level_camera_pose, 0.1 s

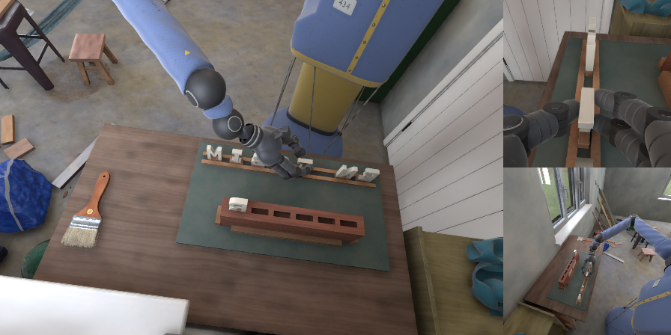R 207 666 359, 83 55 -8, -10 0 -100, 10, tips 0 -18 176, 15 15 178, -15 15 178. Base. Camera 736, 8 89 45, 100 -8 0
R552667340583555492490500400010t500500500i500500500m500500500 B500500500

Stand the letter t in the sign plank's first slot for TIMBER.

R552666340583555492490500400000t500515494i500489496m500488495
